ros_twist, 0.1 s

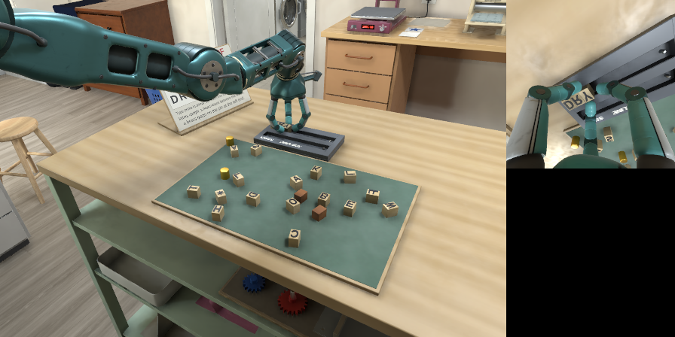R 710 -73 38, 3 0 -100, -88 -48 -3, 29, tips 0 -25 151, 17 10 150, -21 12 151. Base. Camera -90 -481 494, 69 46 -55, 52 -85 -6

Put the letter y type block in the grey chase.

twist: {linear: {x: 0.000, y: 0.000, z: 0.016}, angular: {x: 0.00, y: 0.00, z: 0.00}}
gripper: {position: 0.034}
thumb: {thumb_x: 0.000, thumb_y: 0.000, thumb_z: 0.000}
index: {index_x: 0.000, index_y: 0.000, index_z: 0.000}
middle: {middle_x: -0.012, middle_y: 0.005, middle_z: 0.007}
cmd_vel: {linear: {x: 0.000, y: 0.000}, angular: {z: 0.00}}
